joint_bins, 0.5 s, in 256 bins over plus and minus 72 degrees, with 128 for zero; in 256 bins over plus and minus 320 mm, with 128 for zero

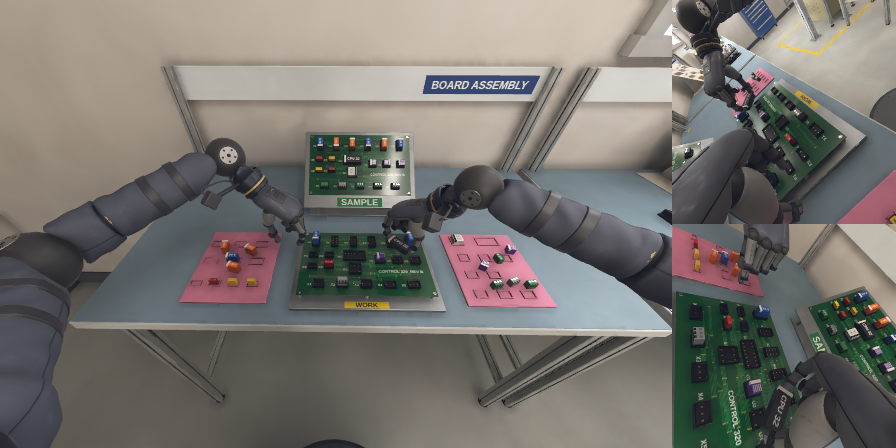R joints 80 42 -79 101 79 -59 7, 555 -85 89, 0 -1 -100, 61 79 -1, 31, tips 15 15 124, 15 77 125, 7 45 62, -10 43 56, -22 41 51. L joints 73 49 -67 91 108 -77 -54, 524 177 93, 0 0 -100, 5 100 0, 23, tips 15 -20 124, 15 -73 125, 6 -43 74, -10 -41 66, -22 -39 60. Torso joints 661. Base. Camera 133 11 516, 73 10 -67, 13 -99 0

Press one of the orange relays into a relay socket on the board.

125 101 134 97 161 115 58 41 128 128 128 128 128 128 128 128 128 128 128 128 128 128 128 120 150 135 128 138 115 101 61 128 128 128 128 128 128 128 128 128 128 128 128 128 128 128 128 128 128 128
